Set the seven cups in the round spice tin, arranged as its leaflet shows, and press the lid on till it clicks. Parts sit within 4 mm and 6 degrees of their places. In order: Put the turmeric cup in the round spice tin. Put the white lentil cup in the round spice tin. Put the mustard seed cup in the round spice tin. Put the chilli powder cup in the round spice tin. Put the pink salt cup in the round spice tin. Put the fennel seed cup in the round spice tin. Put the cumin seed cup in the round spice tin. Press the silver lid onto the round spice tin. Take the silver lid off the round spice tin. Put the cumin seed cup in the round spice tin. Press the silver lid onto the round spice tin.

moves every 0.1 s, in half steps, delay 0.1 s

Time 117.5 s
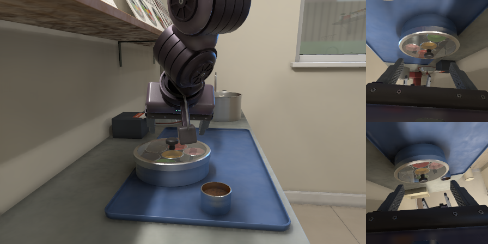C513 R498533433493566425598491483090e562433496 L492533382495567574400494499090e536427297

L470498477503526504500
L477498482501520504500
L488498490500510502500
hold
hold
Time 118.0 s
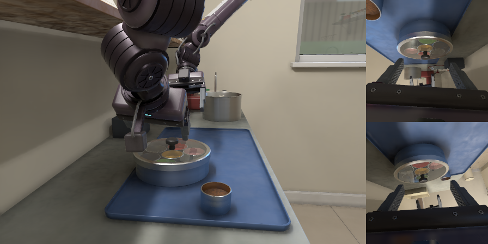C513 R498533433493566425598491483090e562433496 L486533377507566575402491517090e533428304

hold
hold
hold
R502500498
hold
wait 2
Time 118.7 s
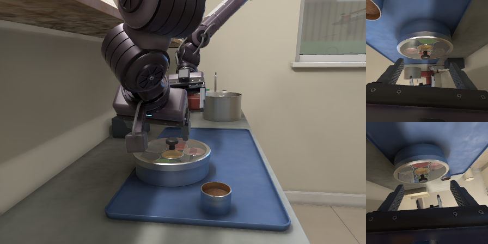C513 R498533433493566425598491483090e562433496 L486533377507566575402491517090e533428304

R502502500 L504502499e501512504
R502512500e495516493 L502512500e501524504
R502528500e495530493 L502528500e499536506
R502542500e494544491 L502542502e497546509
R502550500e494552489 L502552500e498554513
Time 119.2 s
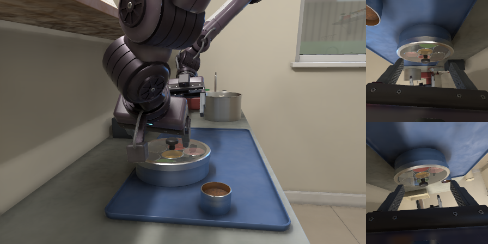C513 R498538433493566426598491483090e562436495 L486538377507566575402491517090e533432304

R502548500e496550489 L502548500e498552511
R502540500e497544492 L504540499e499546506
R504534499e497540496 L502534500e499542504
R504536501e497542494 L504536499e499544506
R502534502e495540495 L502534500e499540506
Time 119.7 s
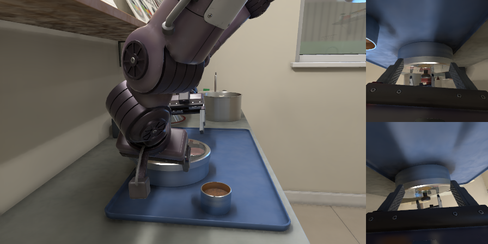C513 R498551433493566425598491483090e562449495 L486551377507566575402491517090e533445304

R502534500e495540495 L502534500e497540507
R502530500e496538499 L502530502e498538502
R502518500e498526500 L502518500e498526500
Le498512502
L502496500
